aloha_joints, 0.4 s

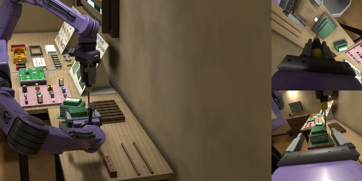R joints 81 76 68 122 22 -52 68, 379 -99 922, 2 100 0, 100 -2 0, 94. L joints 158 -4 43 95 9 -78 98, 422 -22 1034, 0 0 -100, -49 87 0, 33. Torso joints 676. Base. Camera 120 -1618 1591, 28 90 -35, 96 -29 2
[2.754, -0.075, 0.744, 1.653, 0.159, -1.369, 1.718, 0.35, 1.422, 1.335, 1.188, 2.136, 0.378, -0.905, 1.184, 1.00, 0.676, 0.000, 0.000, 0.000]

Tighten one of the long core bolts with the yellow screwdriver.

[2.617, 0.046, 0.887, 1.653, -0.047, -1.433, 1.163, 0.00, 1.423, 1.333, 1.189, 2.134, 0.379, -0.905, 1.186, 1.00, 0.676, 0.000, 0.000, 0.000]
